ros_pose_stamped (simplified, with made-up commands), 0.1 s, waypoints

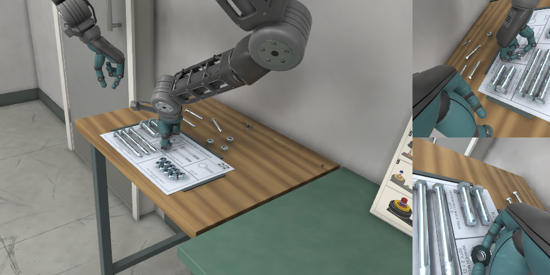R 253 38 1, -1 0 -100, 63 78 0, 14, tips 17 26 107, 18 65 108, 7 44 64, -11 42 58. L 182 246 129, -8 5 -100, -84 54 10, 4, tips 15 -33 124, 16 -61 126, 6 -44 74, -10 -40 66. Base. Camera -296 -847 568, 55 70 -46, 80 -59 5
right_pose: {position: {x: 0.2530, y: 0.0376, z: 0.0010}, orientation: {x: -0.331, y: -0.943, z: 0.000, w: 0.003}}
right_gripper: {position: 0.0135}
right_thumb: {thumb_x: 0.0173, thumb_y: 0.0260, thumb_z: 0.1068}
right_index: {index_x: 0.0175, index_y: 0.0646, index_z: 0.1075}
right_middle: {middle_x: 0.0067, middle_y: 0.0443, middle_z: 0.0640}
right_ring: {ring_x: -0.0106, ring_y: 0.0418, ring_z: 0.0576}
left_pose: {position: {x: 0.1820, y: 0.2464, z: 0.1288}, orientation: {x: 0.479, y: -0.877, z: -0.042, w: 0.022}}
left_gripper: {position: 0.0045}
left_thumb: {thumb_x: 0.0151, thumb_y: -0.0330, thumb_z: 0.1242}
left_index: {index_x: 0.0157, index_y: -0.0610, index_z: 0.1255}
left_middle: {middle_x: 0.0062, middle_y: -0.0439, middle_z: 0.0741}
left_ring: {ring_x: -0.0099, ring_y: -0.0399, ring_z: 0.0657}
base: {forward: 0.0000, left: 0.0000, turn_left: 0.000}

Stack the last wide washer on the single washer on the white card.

right_pose: {position: {x: 0.2533, y: 0.0372, z: 0.0018}, orientation: {x: -0.339, y: -0.941, z: 0.000, w: 0.003}}
right_gripper: {position: 0.0099}
right_thumb: {thumb_x: 0.0170, thumb_y: 0.0281, thumb_z: 0.1051}
right_index: {index_x: 0.0185, index_y: 0.0611, index_z: 0.1063}
right_middle: {middle_x: 0.0067, middle_y: 0.0444, middle_z: 0.0639}
right_ring: {ring_x: -0.0106, ring_y: 0.0418, ring_z: 0.0575}
left_thumb: {thumb_x: 0.0153, thumb_y: -0.0332, thumb_z: 0.1243}
left_index: {index_x: 0.0156, index_y: -0.0602, index_z: 0.1255}
left_middle: {middle_x: 0.0060, middle_y: -0.0431, middle_z: 0.0740}
left_ring: {ring_x: -0.0099, ring_y: -0.0405, ring_z: 0.0651}
base: {forward: 0.0000, left: -0.0001, turn_left: 0.000}
